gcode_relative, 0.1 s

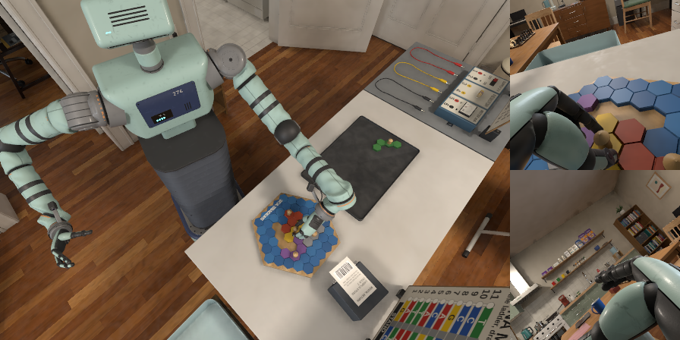R 336 -422 147, 58 80 13, 77 -59 22, 81, tips 13 -10 103, 18 89 104, 3 90 105. L 581 191 38, -36 -27 -89, -61 79 0, 11, tips 13 -23 105, 13 -56 106, 5 -37 62. Base. Camera 795 -47 930, -47 22 -85, 48 87 -4

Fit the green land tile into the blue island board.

T2 G91 G1 X-0.4 Y2.4 Z9.8 A0.0 B0.0 C0.5 S14.7
